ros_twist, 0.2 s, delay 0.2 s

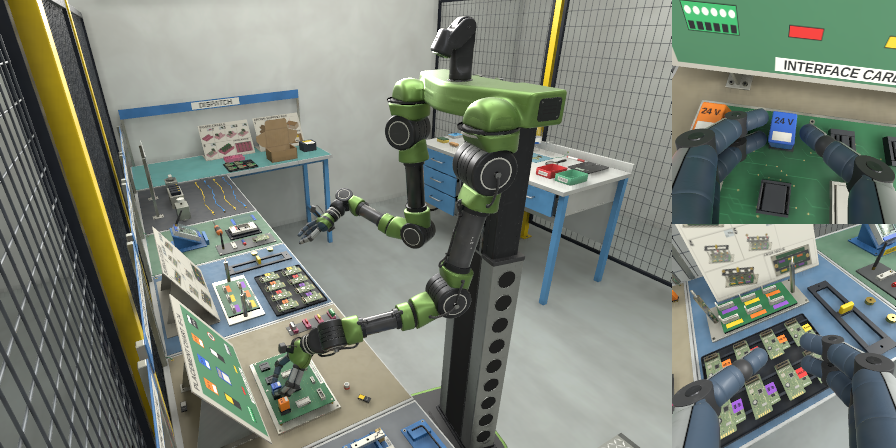R 439 -429 1073, 80 -18 -57, -23 -97 0, 30, tips 0 -24 145, 12 23 146, -12 23 146. L 653 161 915, 67 20 -71, 24 -97 -5, 29, tips 0 23 145, 12 -23 147, -12 -23 147. Base. Camera 701 1094 1866, -23 -87 -43, -96 28 -5

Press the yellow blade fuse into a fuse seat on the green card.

right_twist: {linear: {x: 0.000, y: 0.000, z: 0.000}, angular: {x: 0.00, y: 0.00, z: 0.00}}
right_gripper: {position: 0.030}
right_thumb: {thumb_x: 0.000, thumb_y: 0.000, thumb_z: 0.000}
right_index: {index_x: 0.000, index_y: 0.000, index_z: 0.000}
right_middle: {middle_x: 0.000, middle_y: 0.000, middle_z: 0.000}
left_twist: {linear: {x: -0.042, y: -0.061, z: 0.146}, angular: {x: -0.03, y: -0.12, z: -0.18}}
left_gripper: {position: 0.030}
left_thumb: {thumb_x: 0.000, thumb_y: 0.000, thumb_z: 0.000}
left_index: {index_x: 0.000, index_y: 0.000, index_z: 0.000}
left_middle: {middle_x: 0.000, middle_y: 0.000, middle_z: 0.000}
cmd_vel: {linear: {x: 0.000, y: 0.000}, angular: {z: 0.00}}
